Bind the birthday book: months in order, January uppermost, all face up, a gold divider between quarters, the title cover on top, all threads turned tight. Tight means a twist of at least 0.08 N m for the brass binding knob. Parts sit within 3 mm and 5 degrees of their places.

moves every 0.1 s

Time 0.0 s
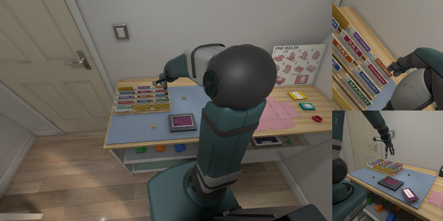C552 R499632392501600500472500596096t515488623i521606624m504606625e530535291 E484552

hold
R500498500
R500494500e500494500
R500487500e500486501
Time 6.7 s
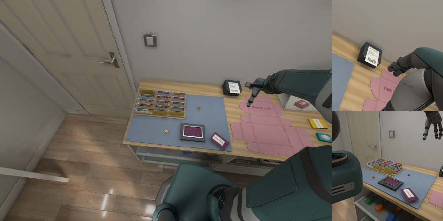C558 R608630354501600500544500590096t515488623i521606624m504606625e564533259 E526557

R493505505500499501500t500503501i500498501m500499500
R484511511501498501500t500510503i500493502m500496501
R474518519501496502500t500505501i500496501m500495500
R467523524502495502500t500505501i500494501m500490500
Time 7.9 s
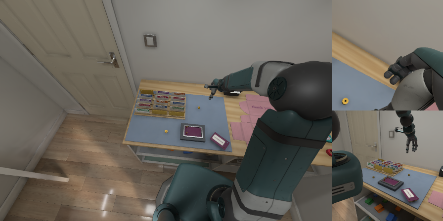C558 R569658382490599503527499596060t515509625i521584625m504583625e561545288 E526557

R461526527501497504500t501518498i500489499m500495499
R461526528501497504500t500507500i500491500m500490500
R461526527501497504500t500510500i500488500m500488500
R461526527501498504500t499506501i500489501m500489501
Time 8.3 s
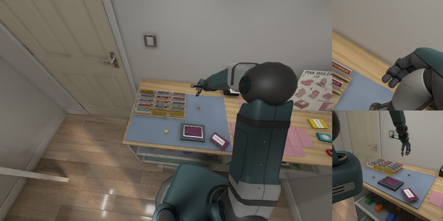C558 R552669394484599503523500597039t515520624i521573625m504574625e556556301 E526557

R463527526501498503500t500509500i500490500m500493500
R467529524501498503500t500509500i500495500m500495500
R475532518501499502500t500504500i500495500m500494500
R484534511501499502500t500502500i500499500m500497500
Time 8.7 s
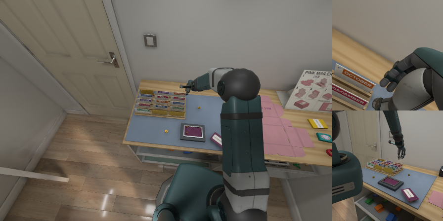C558 R537682404480598503520501598021t515530625i521565625m504566626e550569311 E526557

R492530505t501509497i500492498m500496498
R497524502t500501500i500499500m500499500
R500513500t500508498i500495499m500497499
Rt501511497i500493498m500495499
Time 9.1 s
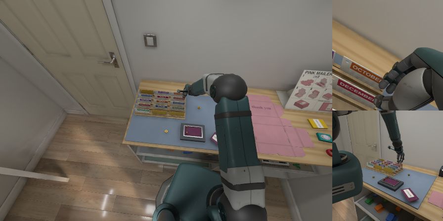C558 R535693406479598504519500598013t516534624i521560625m504563625e549577315 E526557

R501500499t499498500i500502500m500499500
Rt499494502m500501501
R500502500
R500511500
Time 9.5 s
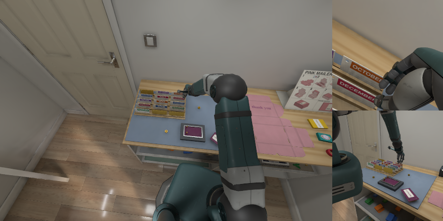C558 R535693405479598504519500598014t515533624i521562625m504562625e549577316 E526557

R500520500
R500519500
R500513500
R500505500
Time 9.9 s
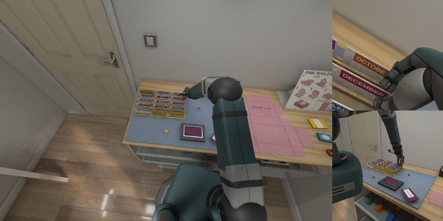C558 R535701405479598504519500598016t515531625i521562625m504562625e549582318 E526557

hold
hold
Rt500507500i500497501m500495500
hold
Rt500507500i500496500m500495500
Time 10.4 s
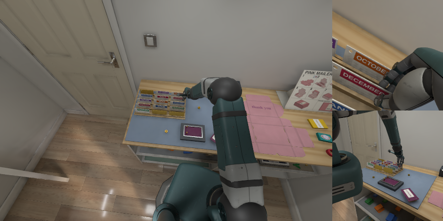C558 R535701405479598504519500598009t515536625i521561626m504559626e549583318 E526557

Rt500506500i500493500m500495500
Rt500506500m500495500
Ri500494500m500494500
R500496500t501505499i500497499m500498499
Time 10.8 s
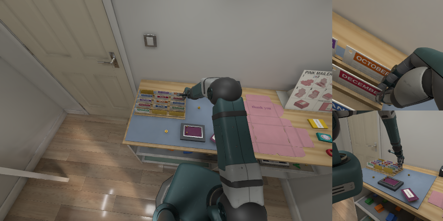C558 R535701406479598504519500598000t515540625i521554626m504555627e549582318 E526557

R500488500t501512495i499494497m500496497
R500477499t502520492i499490495m500494496
R500467499t502521491i499489495m500493496
R502463496498500500500i499488495m501492497
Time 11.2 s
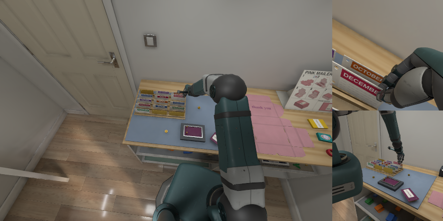C558 R535692405479598504519500598000t515543624i521554625m504555625e549576315 E526557

R504462492494500499500m501492496
R506471485490501499500
R508487479486501499500
R510498475483501499500
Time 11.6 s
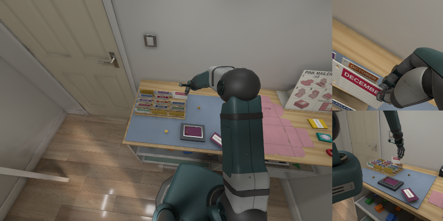C558 R538680399480598491520513597000t515543624i520554625m504554625e550566310 E526557

R511501475482502499500
R511501475481502499500
R511501474481501499500
R511502474482501499500
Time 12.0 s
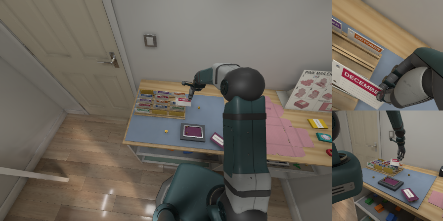C558 R542680386481592465523539589000t515543624i520554625m504554625e552566309 E526557

R511502474482502500500
R512502474482502500500
R511502474482502500500
R511503474482502500500
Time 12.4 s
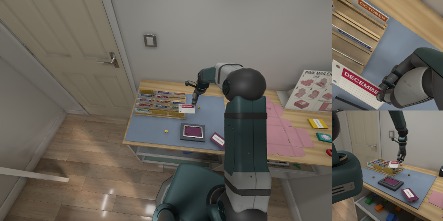C558 R547681374480579442526561575000t515543624i520554625m504554625e554568310 E526557

R511503474482502500500
R511502474482502500500
R511502474482502501500
R511503473483502501500
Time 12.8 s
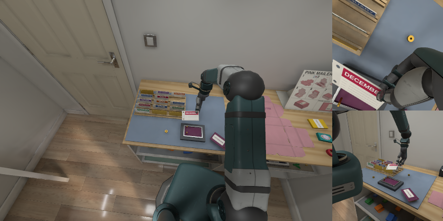C558 R552681361478561424528579555000t515543624i520554625m504554625e557572313 E526557

R511503473483503501500
R510504474482503501500
R510506474482503501500
R509511478484502502500
